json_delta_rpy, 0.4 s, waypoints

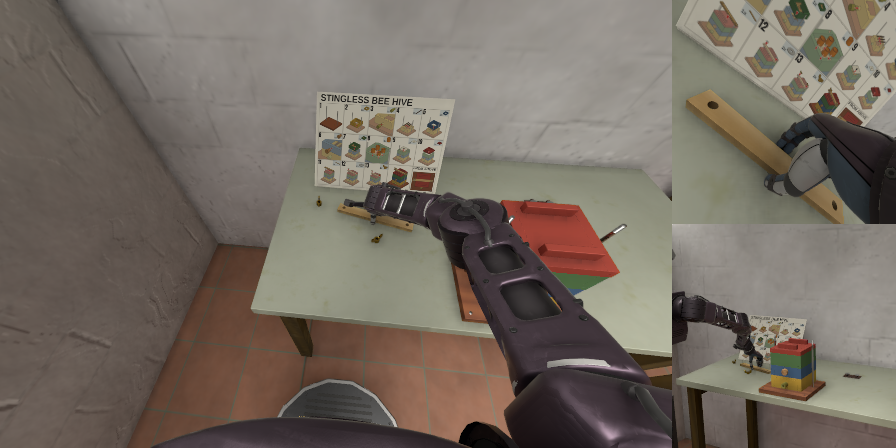R 645 -74 13, 0 0 -100, 96 -26 0, 37, tips 13 15 104, 20 64 106, 6 64 105, -8 34 55, -18 33 50. Base. Camera 126 5 644, 60 5 -80, 8 -100 0

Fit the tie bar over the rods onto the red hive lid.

{"arm": {"position": {"x": 0.0, "y": -0.2, "z": 0.3}, "grip": 0.14, "thumb": {"thumb_x": 0.0, "thumb_y": 6.8, "thumb_z": 0.1}, "index": {"index_x": 0.0, "index_y": -7.0, "index_z": 0.0}, "middle": {"middle_x": 0.0, "middle_y": -8.3, "middle_z": 0.2}, "ring": {"ring_x": 0.0, "ring_y": 0.1, "ring_z": 0.5}, "little": {"little_x": -0.1, "little_y": -0.3, "little_z": 0.0}}, "base": {"forward": -0.1, "left": -0.2, "turn_left": 0.0}}
